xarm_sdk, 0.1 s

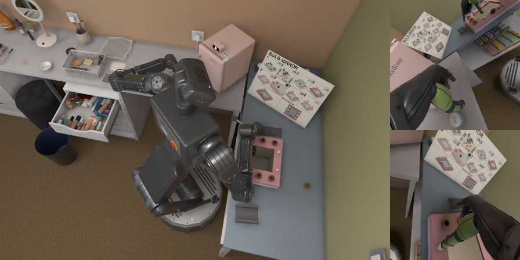R 390 -92 94, 3 1 -100, 98 17 3, 70, tips 15 -11 123, 16 105 124, 6 44 79, -10 40 66, -21 39 60. L 254 340 137, -1 0 -100, -78 63 0, 37, tips 15 -12 124, 15 -82 125, 6 -44 74, -9 -41 66, -21 -39 60. Base. Camera -281 -530 1441, 27 41 -87, 84 -55 0
right.set_servo_cartesian([390.0, -91.7, 94.2, 178.3, -0.5, 100.1])
right.set_gripper_position(622)
right.move_thumb(15.4, -10.8, 123.5)
right.move_index(16.4, 105.3, 124.0)
right.move_middle(6.0, 43.8, 78.7)
right.move_ring(-9.8, 39.9, 66.1)
right.move_little(-21.4, 39.3, 59.7)
left.set_servo_cartesian([253.7, 340.2, 137.0, 179.9, -0.3, -129.1])
left.set_gripper_position(324)
left.move_thumb(15.0, -11.6, 124.2)
left.move_index(14.7, -82.3, 125.0)
left.move_middle(6.1, -43.9, 74.1)
left.move_ring(-9.5, -40.5, 66.1)
left.move_little(-21.1, -38.6, 59.5)
base.move(0.0, 0.0, 0.0)

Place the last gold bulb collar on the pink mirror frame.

right.set_servo_cartesian([389.9, -91.4, 94.5, 178.3, -0.6, 100.1])
right.set_gripper_position(624)
right.move_thumb(15.6, -12.0, 123.3)
right.move_index(15.8, 105.9, 123.7)
right.move_middle(6.0, 43.8, 74.7)
right.move_ring(-9.8, 39.8, 66.0)
right.move_little(-21.0, 39.4, 59.4)
left.set_servo_cartesian([253.6, 340.0, 137.1, 179.8, -0.3, -129.1])
left.move_thumb(14.8, -11.6, 124.1)
left.move_middle(6.1, -44.0, 74.1)
left.move_ring(-9.5, -40.6, 66.2)
left.move_little(-20.9, -38.5, 59.5)
